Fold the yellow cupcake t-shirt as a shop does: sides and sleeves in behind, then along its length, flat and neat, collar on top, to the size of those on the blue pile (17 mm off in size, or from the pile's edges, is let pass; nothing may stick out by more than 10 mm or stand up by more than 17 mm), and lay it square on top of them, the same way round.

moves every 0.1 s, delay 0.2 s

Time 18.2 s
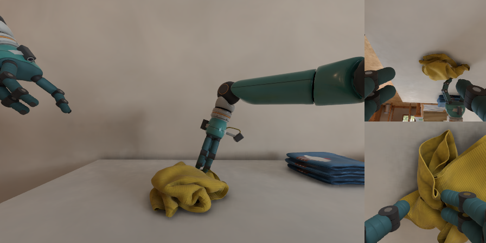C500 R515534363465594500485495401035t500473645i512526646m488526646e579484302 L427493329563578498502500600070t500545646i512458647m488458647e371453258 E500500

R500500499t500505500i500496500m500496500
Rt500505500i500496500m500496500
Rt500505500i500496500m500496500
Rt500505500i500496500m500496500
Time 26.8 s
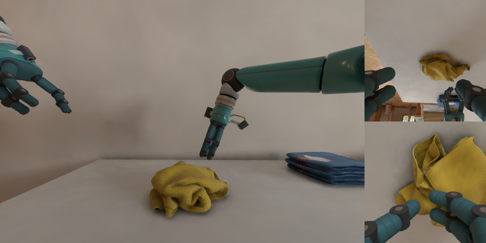C500 R518525361465594500485495401017t500482646i512516646m488516647e582480301 L427493329563578498502500600070t500545646i512458647m488458647e371453258 E500500

R500503503
R500503503
R500503504
R500503504
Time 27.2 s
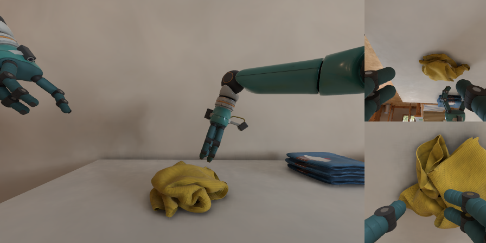C500 R518526363465594500486495401044t500469646i512530646m488530647e581480301 L427493329563578498502500600070t500545646i512458647m488458647e371453258 E500500

R500502503
R501502503
R500502503
R500502503
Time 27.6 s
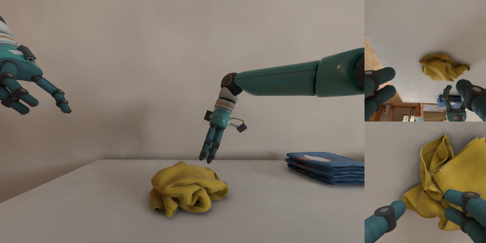C500 R518527364465594500486495401044t500469646i512530646m488530647e580481302 L427493329563578498502500600070t500545646i512458647m488458647e371453258 E500500

R500502502
hold
hold
R500500500
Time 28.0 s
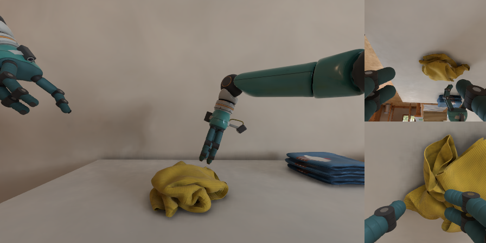C500 R518528365465594500485495401044t500469646i512530646m488530647e579481302 L427493329563578498502500600070t500545646i512458647m488458647e371453258 E500500

hold
R500501500
R500504500
R499508500
R499511500
R499513500
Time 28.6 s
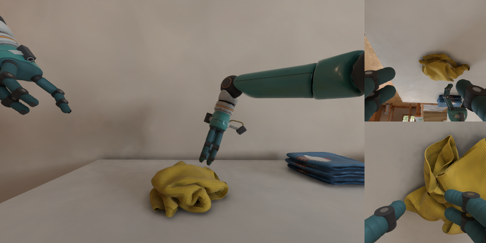C500 R518530365465594500485495401044t500469646i512530646m488530647e578482302 L427493329563578498502500600070t500545646i512458647m488458647e371453258 E500500

R499514500
R498514501e499503499
R499514501
R499513500
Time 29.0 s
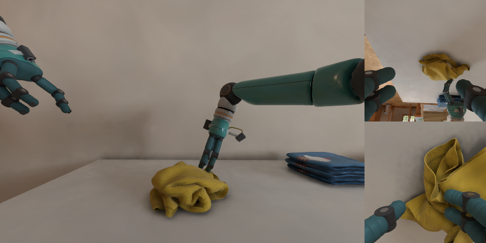C500 R518535365465594500486495401044t500469646i512530646m488530647e578485302 L427493329563578498502500600070t500545646i512458647m488458647e371453258 E500500

R499512500
R499509500
R499506500
hold
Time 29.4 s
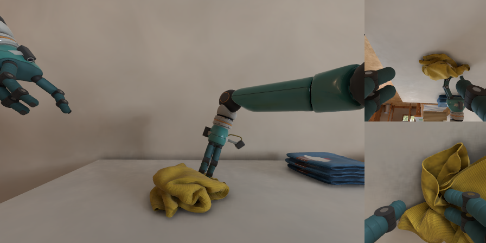C500 R517540366465594500485495401044t500469646i512530646m488530647e577486302 L427493329563578498502500600070t500545646i512458647m488458647e371453258 E500500

hold
R500500500
Rt500503500i500498500m500497500
Rt500505500i500495500m500495500
Rt500505500m500495500
R500500499t500505500i500495500m500495500
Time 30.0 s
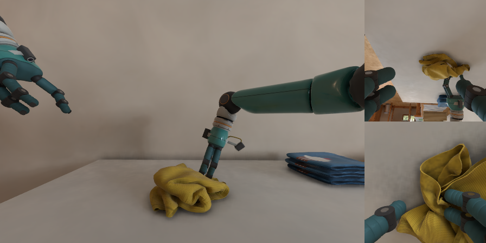C500 R517541366465594500486495401042t500470646i512530646m488529647e577487302 L427493329563578498502500600070t500545646i512458647m488458647e371453258 E500500

Rt500505500i500495500m500495500
Rt500505500m500495500
R500501501t500505500i500495500m500495500
Rt500505500i500495500m500495500
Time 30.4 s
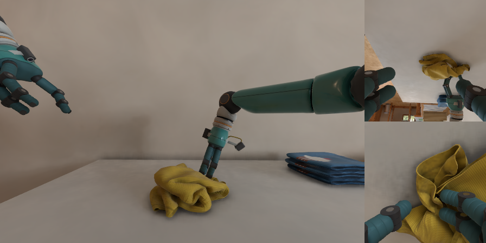C500 R517541365465594500486495401030t500476645i512524646m488523647e578487302 L427493329563578498502500600070t500545646i512458647m488458647e371453258 E500500

Rt500505500m500495500
Rt500505500i500495500m500495500
Rt500505500i500495500m500495500
Rt500505500i500495500m500495500
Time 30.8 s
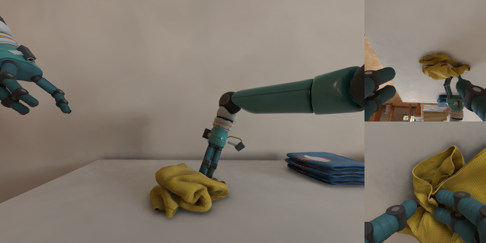C500 R517541365465594500485495401019t500482645i512520646m488517647e577487302 L427493329563578498502500600070t500545646i512458647m488458647e371453258 E500500

Rt500505500i500495500m500495500
R500500500t500505500i500495500m500495500
Rt500505500i500495500m500495500
Rt500505500i500495500m500495500
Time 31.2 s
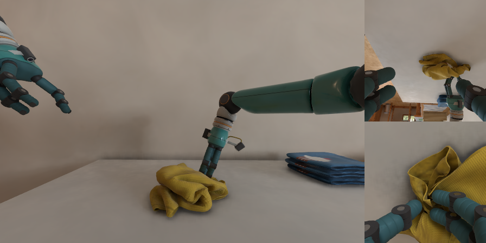C500 R517541365465594500486495401008t500488645i512515647m488512647e577487302 L427493329563578498502500600070t500545646i512458647m488458647e371453258 E500500

Rt500505500i500494500m500495500
Rt500505500i500494500m500494500
Rt500505500i500494500m500494500
Rt500504500i500494500m500494500
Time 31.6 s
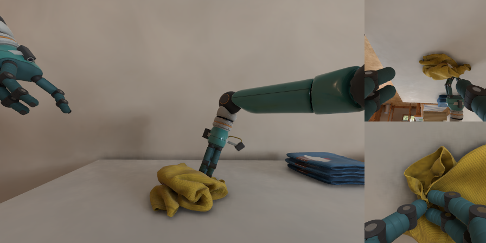C500 R517541365465594500486495401000t500494646i512510647m488507647e577487302 L427493329563578498502500600070t500545646i512458647m488458647e371453258 E500500

Ri500493499
Ri500491499m500496499
Rt500513494i500489495m500490495
Rt500524486i500480490m500482490
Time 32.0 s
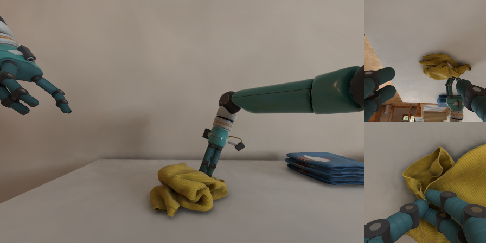C500 R517541365465594500485495401000t500495647i512508649m488503648e577487302 L427493329563578498502500600070t500545646i512458647m488458647e371453258 E500500

Rt500533477i500472483m500475484
hold
R500501499i500473484
Rm500478486
R500500498
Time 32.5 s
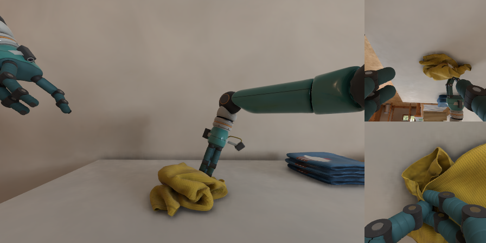C500 R517541365465594500486495401000t500500645i512505647m488499646e578487301 L427493329563578498502500600070t500545646i512458647m488458647e371453258 E500500

hold
R500500498i500475485
hold
R500501498
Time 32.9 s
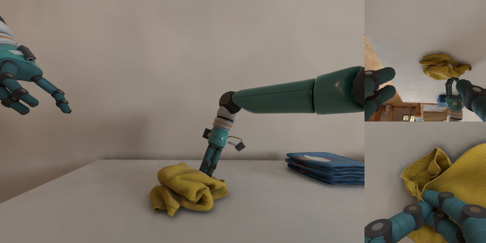C500 R517541365465594500486495401000t500500644i512505647m488499646e578487301 L427493329563578498502500600070t500545646i512458647m488458647e371453258 E500500

R500501498
R500500498
hold
R499501499
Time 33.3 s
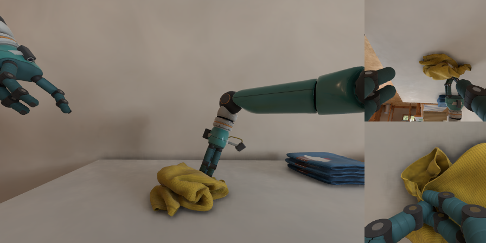C500 R517541364465594500486495401000t500500644i512505647m488499646e579488301 L427493329563578498502500600070t500545646i512458647m488458647e371453258 E500500

R499501498
hold
hold
hold
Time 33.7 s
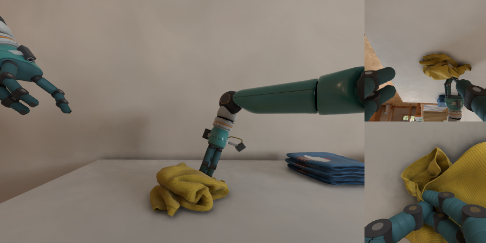C500 R517541363465594500486495401000t500500644i512505647m488499646e580488301 L427493329563578498502500600070t500545646i512458647m488458647e371453258 E500500

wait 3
R500496499
R501491498
R501488498
R500486498
R500484498
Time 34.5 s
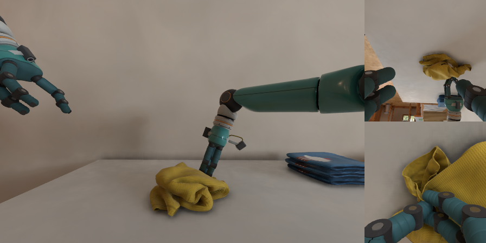C500 R517539363465594500486495401000t500500644i512505647m488499646e580487301 L427493329563578498502500600070t500545646i512458647m488458647e371453258 E500500

R501483497
R501483497t500527480
R501483497
R501484497
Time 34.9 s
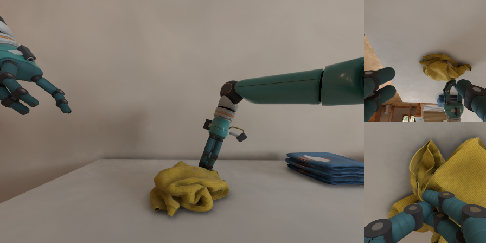C500 R517533362465594500486495401000t500500644i512505647m488499646e582484301 L427493329563578498502500600070t500545646i512458647m488458647e371453258 E500500

R501486498
R501488498
R500490498
R500494499m500481488
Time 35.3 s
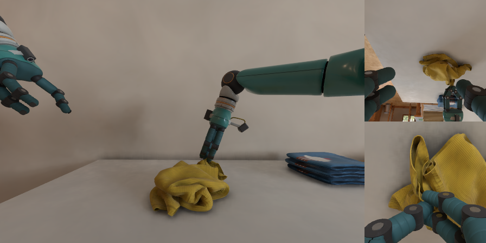C500 R518526360465594501486495401000t500501644i512505647m488497645e583481301 L427493329563578498502500600070t500545646i512458647m488458647e371453258 E500500

Rt500526481
hold
hold
hold
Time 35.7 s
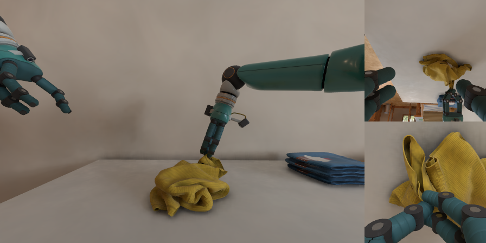C500 R518523360465594500485495401000t500501644i512504647m488496644e584480301 L427493329563578498502500600070t500545646i512458647m488458647e371453258 E500500

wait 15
R498493498
R497485496e501489500
R496480494
R496480494
R496479494
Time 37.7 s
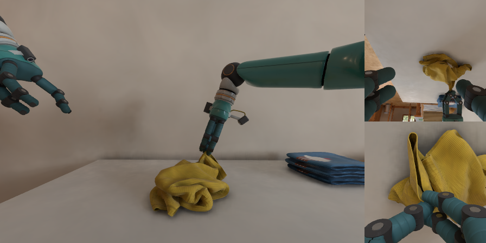C500 R517520359465594500486495401000t500501644i512504647m488496644e584478301 L427493329563578498502500600070t500545646i512458647m488458647e371453258 E500500

R495476493
R495475493
R495474493
R496472492
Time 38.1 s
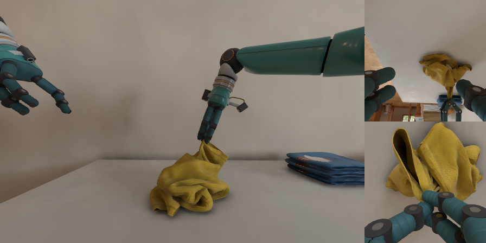C500 R515511356465594501485495401000t500501644i512504647m488496644e584473300 L427493329563578498502500600070t500545646i512458647m488458647e371453258 E500500

R496470493
R496469493
R497469493e496481499
R498467493500500501500e499481497
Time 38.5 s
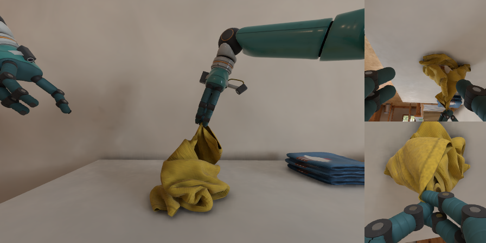C500 R513499353465594501485495401000t500501644i512504647m488496644e583468301 L427493329563578498502500600070t500545646i512458647m488458647e371453258 E500500

R500466493500499503500e499484498
R501466493501499505500e504487496
R501466493501499507500
R501466493501498509500
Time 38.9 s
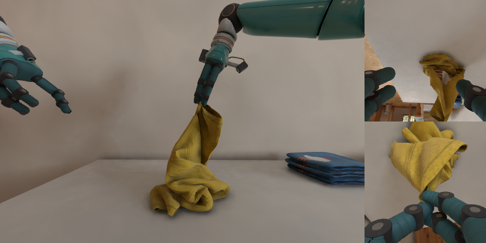C500 R512484350463593500486495401000t500501644i512504647m488496644e582460300 L427493329563578498502500600070t500545646i512458647m488458647e371453258 E500500

R501465494501498509500
R502465494502499509500
R501465494502498509500
R501466494501498508500
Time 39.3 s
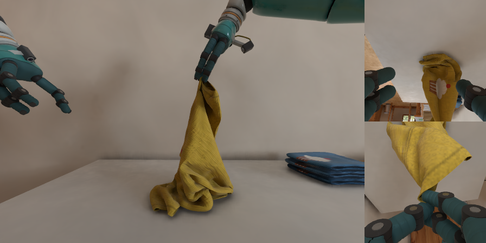C500 R513469347452588501489495401000t500501643i512504647m488496644e584456298 L427493329563578498502500600070t500545646i512458647m488458647e371453258 E500500

R502466495501498508500e502488495
R503467495501499508500
R503468495501499508500
R503469496501498508500
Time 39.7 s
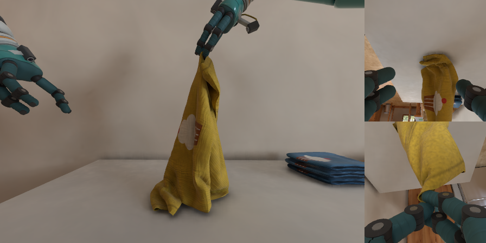C500 R513452344440580502492497400000t500502643i512504647m488496644e586450296 L427493329563578498502500600070t500545646i512458647m488458647e371453258 E500500

R503469496502498508500
R503471496502499507500t500525482
R504472496501499507500
R504474497501499507500
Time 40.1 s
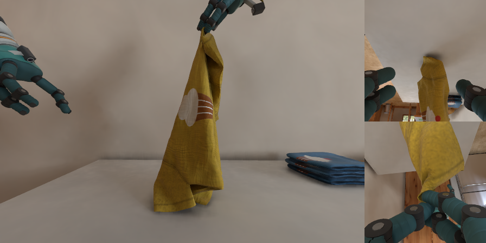C500 R514440342432573502495498400000t500502643i512504647m488496644e585447295 L427493329563578498502500600070t500545646i512458647m488458647e371453258 E500500

R504476498501499506500
R504477498501499506500e499489496
R504479498501499505500
R504480498501499505500
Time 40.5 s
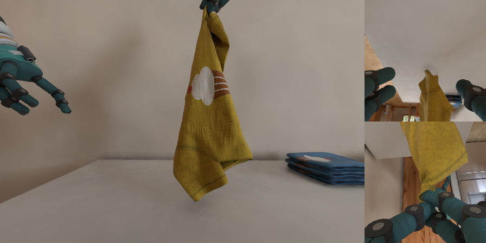C500 R516428341425566502497499400000t500502643i512505647m488496644e584443294 L427493329563578498502500600070t500545646i512458647m488458647e371453258 E500500

R503483498500499504500
R502490499
R501497500500500501500
hold
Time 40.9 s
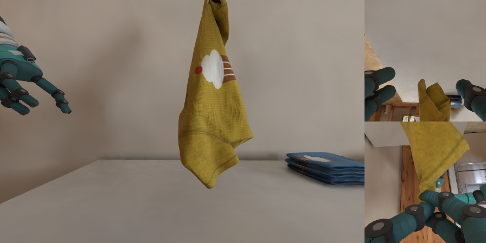C500 R517419340421561501498500400000t500502643i512505647m488496644e583439292 L427493329563578498502500600070t500545646i512458647m488458647e371453258 E500500

hold
hold
hold
hold
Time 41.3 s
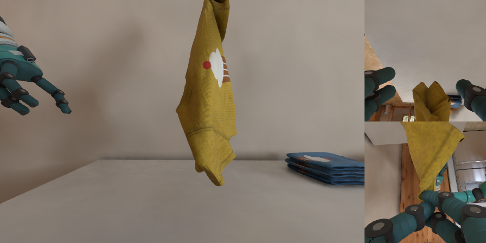C500 R517418340420560501498500400000t500502643i512505647m488496644e583439292 L427493329563578498502500600070t500545646i512458647m488458647e371453258 E500500

hold
hold
hold
hold
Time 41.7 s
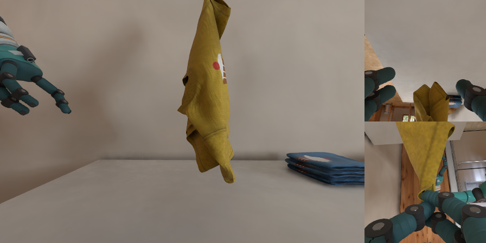C500 R517418340420560501498500400000t500502643i512505647m488496644e583439292 L427493329563578498502500600070t500545646i512458647m488458647e371453258 E500500

hold
hold
hold
hold
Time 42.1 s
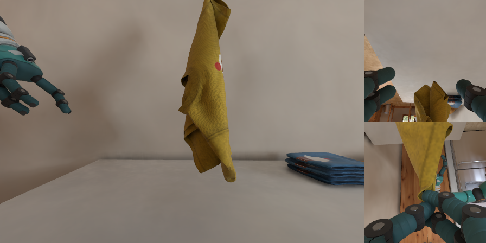C500 R517418340420560501498500400000t500502643i512505647m488496644e583439292 L427493329563578498502500600070t500545646i512458647m488458647e371453258 E500500

hold
hold
hold
hold
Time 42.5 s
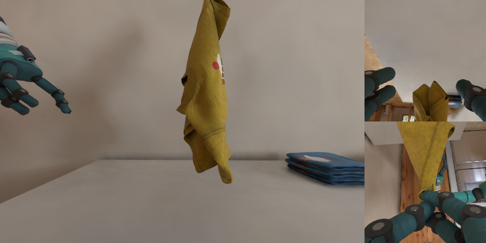C500 R518418340420560501498500400000t500502643i512505647m488495644e583439292 L427493329563578498502500600070t500545646i512458647m488458647e371453258 E500500

hold
hold
hold
hold
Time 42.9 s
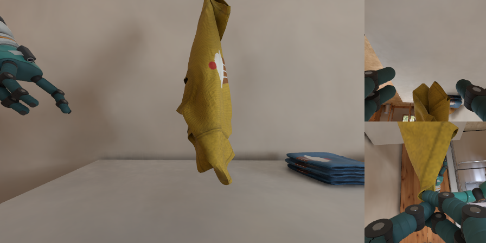C500 R517418340420560501498500400000t500502643i512505647m488495644e583439292 L427493329563578498502500600070t500545646i512458647m488458647e371453258 E500500

hold
hold
hold
hold
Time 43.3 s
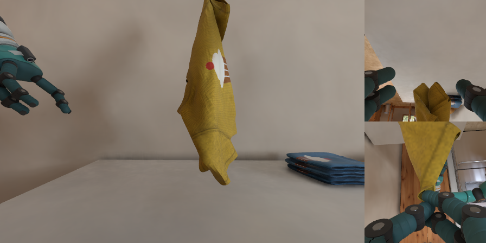C500 R517418340420560501498500400000t500502643i512505647m488495644e583439292 L427493329563578498502500600070t500545646i512458647m488458647e371453258 E500500

hold
hold
hold
hold
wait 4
